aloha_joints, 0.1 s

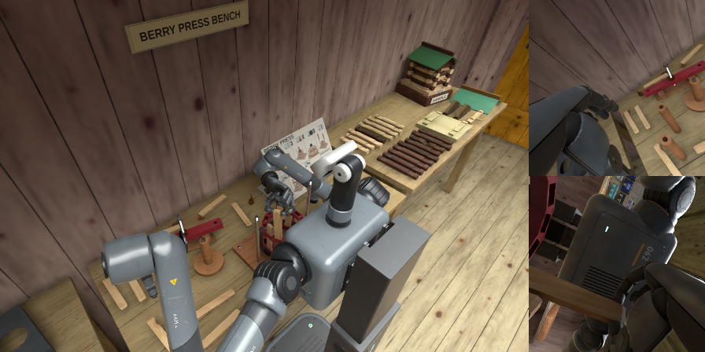R joints 33 24 -20 120 150 -100 -120, 260 31 277, -52 84 -14, -85 -49 22, 10, tips 17 27 108, 25 63 110, 6 45 64, -14 43 56. L joints -38 73 102 123 112 -114 16, 240 481 420, 0 0 -100, -100 0 0, 96, tips 17 13 122, 29 -106 123, 6 -107 125, -18 -107 121. Torso joints 643. Base. Camera -247 521 1057, 57 -49 -66, -66 -75 -1
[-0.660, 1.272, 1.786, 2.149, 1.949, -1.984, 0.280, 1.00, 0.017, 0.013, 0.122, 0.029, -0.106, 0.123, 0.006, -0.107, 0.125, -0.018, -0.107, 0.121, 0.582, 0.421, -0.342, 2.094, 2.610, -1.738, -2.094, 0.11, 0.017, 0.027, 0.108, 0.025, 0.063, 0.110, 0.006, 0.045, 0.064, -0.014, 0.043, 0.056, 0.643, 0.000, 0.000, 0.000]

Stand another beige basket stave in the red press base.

[-0.660, 1.272, 1.786, 2.149, 1.948, -1.983, 0.280, 1.00, 0.017, 0.013, 0.122, 0.029, -0.106, 0.123, 0.006, -0.107, 0.125, -0.018, -0.107, 0.121, 0.566, 0.424, -0.353, 2.108, 2.586, -1.780, -2.131, 0.00, 0.020, 0.042, 0.102, 0.024, 0.047, 0.101, 0.006, 0.045, 0.064, -0.013, 0.043, 0.056, 0.643, 0.000, 0.000, 0.000]
